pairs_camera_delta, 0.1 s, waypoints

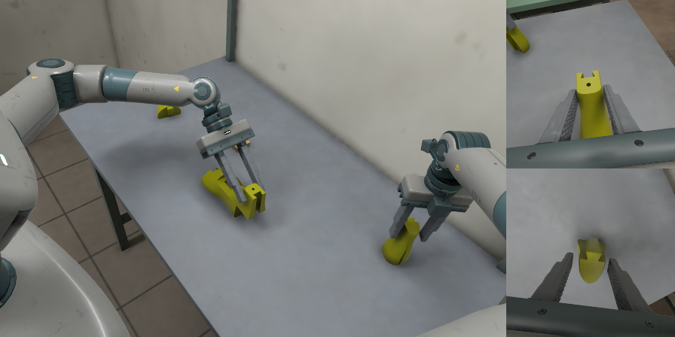R 354 147 865, -7 69 72, 99 11 0, 58. L -6 57 908, 42 91 5, -80 39 -46, 43. Base. Camera 803, 8 -68 -73

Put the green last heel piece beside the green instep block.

R: position x=+0 y=+0 z=+0 rotation rx=+0.1 ry=+0.1 rz=-0.1 grip=-24 | L: position x=-14 y=-17 z=+14 rotation rx=+0.2 ry=+0.1 rz=+0.4 grip=-6 | base forward=+0 left=-1 turn_left=+0.0
